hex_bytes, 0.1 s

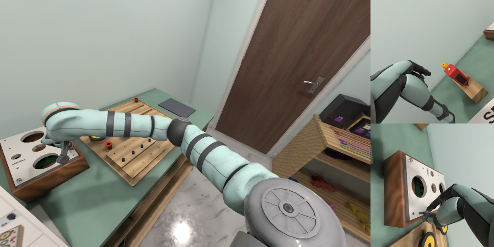R -339 400 295, 1 94 34, -100 0 4, 0, tips 12 31 104, 13 49 106, 5 37 60. L -580 211 -124, -11 99 8, 80 14 -58, 61, tips 13 11 103, 13 -89 104, 5 -37 63. Base. Head -43 29. Camera 528, 10 62 78, 99 -16 0

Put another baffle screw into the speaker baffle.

8087FA8247BF80381CFFF8008008008008008008008008008008008008008008003E2800800800800800800800800800800800800800800
